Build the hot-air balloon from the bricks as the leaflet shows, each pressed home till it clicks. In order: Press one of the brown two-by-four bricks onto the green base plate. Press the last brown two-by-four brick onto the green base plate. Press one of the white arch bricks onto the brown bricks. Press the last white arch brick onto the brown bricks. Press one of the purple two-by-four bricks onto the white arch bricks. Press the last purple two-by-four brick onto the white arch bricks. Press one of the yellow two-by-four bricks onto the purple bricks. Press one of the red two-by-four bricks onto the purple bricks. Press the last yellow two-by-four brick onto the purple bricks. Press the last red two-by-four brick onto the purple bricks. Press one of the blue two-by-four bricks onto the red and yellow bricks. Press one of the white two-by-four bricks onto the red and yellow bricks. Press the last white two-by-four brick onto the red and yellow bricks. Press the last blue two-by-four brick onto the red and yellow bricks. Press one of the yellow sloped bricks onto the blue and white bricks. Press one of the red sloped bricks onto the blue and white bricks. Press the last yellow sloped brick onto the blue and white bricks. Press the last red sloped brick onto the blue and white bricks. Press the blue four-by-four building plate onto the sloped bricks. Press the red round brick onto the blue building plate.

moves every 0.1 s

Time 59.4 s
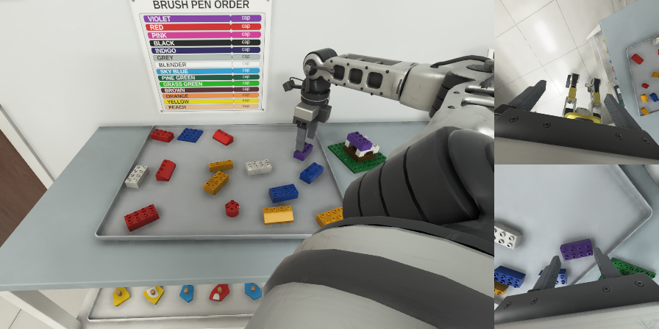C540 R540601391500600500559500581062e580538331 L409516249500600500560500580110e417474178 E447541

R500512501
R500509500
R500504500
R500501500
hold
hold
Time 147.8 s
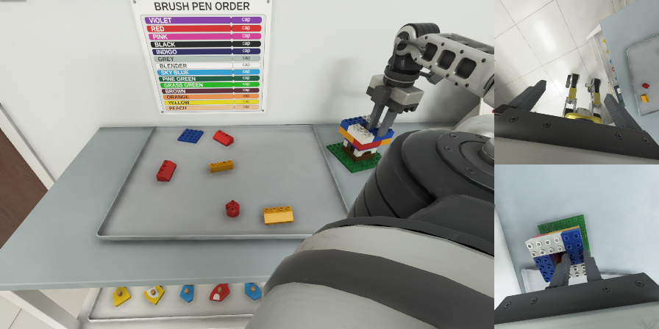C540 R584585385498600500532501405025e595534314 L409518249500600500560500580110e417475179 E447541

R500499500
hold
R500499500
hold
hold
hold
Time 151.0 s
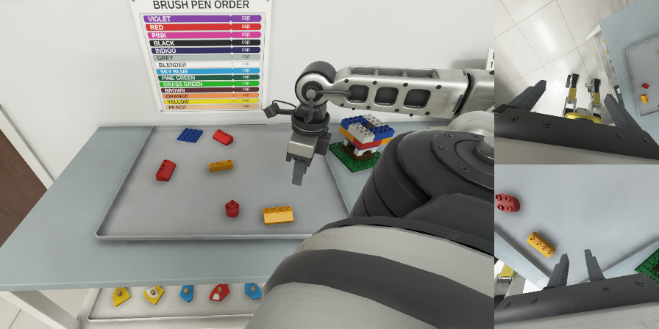C540 R527595349501600500534499594030e592533317 L409517249500600500560500580110e417474178 E447541

R472509472500466501500e491499513
R473506470500468500500e488498516
R479507474499476500500e489499514
R486509481499484500500
R494506490500492500500
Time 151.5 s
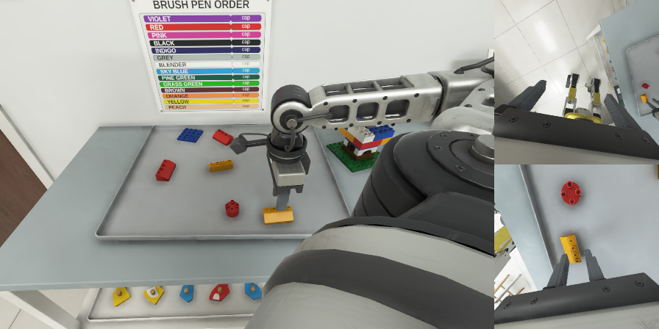C540 R516600336501600500488500599030e586533325 L409517249500600500560500580110e417474178 E447541

hold
R500500500
hold
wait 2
R500503500500500500489
R500505499
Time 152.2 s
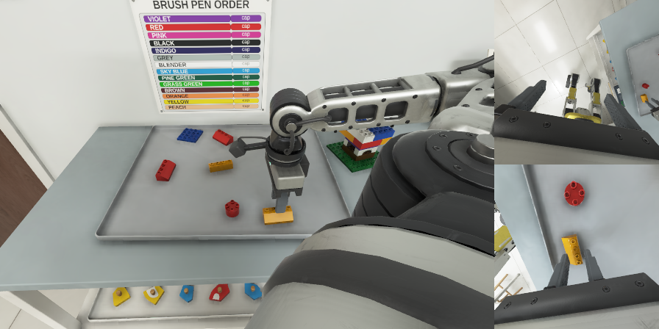C540 R516601336500600500488500599019e586533325 L409517249500600500560500580110e417474178 E447541

R499506499
R499507500
R500508500
R500507500
R500504500
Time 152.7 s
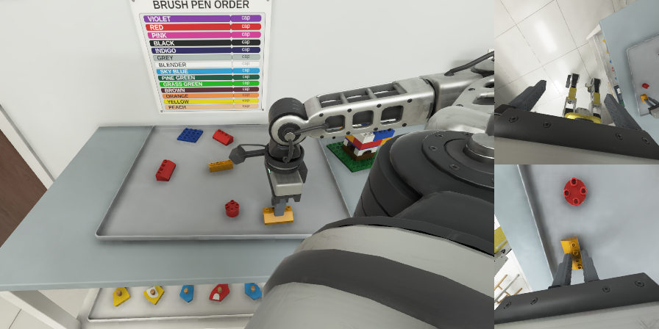C540 R516604335500600500488500599019e585532326 L409517249500600500560500580110e417474178 E447541

hold
hold
R500500500500500500481
hold
hold
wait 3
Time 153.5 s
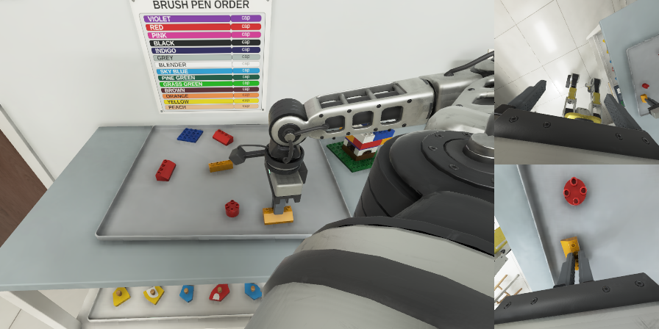C540 R516605335500600500488500599008e585532326 L409517249500600500560500580110e417474178 E447541

R500498500
R500490500
R501481502500502500500
R507474514500507500500
R515472528500512500500
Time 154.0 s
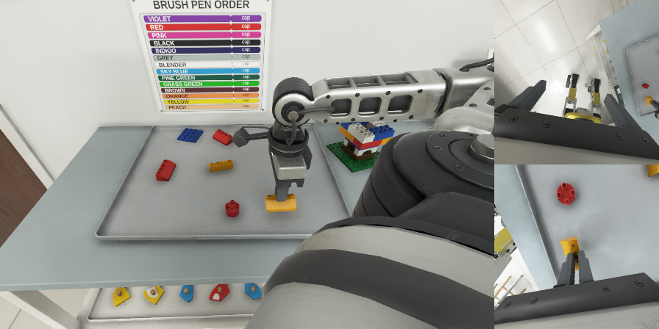C540 R518595340500600500495500600008e587532324 L409517249500600500560500580110e417474178 E447541

R524479539500518500500e511505486
R530484543500523500500
R531475539500526500500
R529463534500528500500
R530464532501529500500
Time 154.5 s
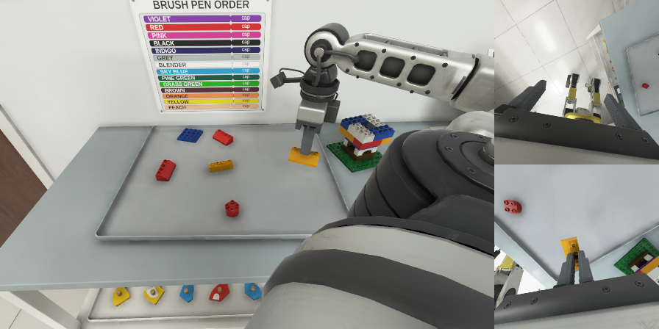C540 R534580361499600500542501591008e592534318 L409517249500600500560500580110e417474178 E447541

R535473534501530499500e500504499
R540486537500530499500
R543496538500530499500
R546500538500528499500
R546501538501526499500
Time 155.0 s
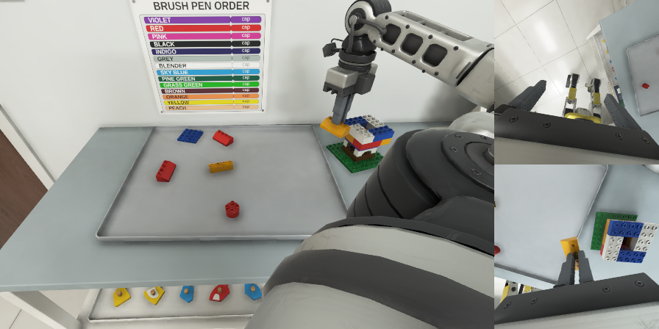C540 R557575381499600499584501555008e591534319 L409518249500600500560500580110e417475178 E447541

R545501536501522499500e493501509
R541502532501517499500
R530506524501512499500
R520509516501507499500
R510506508501503499500
